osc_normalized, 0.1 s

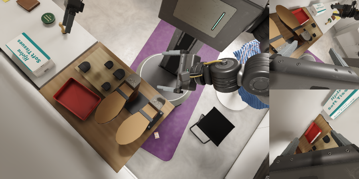R 462 -451 1063, 75 8 -66, -42 -71 -56, 110. L 443 4 1135, 5 -74 -67, -83 -40 39, 110. Camera 744 35 1686, -31 -13 -94, -55 84 6

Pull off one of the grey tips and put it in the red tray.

[0.032, 0.111, -0.027, 0.042, 0.023, 0.062, -1.00, 0.000, 0.000, 0.000, 0.000, 0.000, 0.000, -1.00]
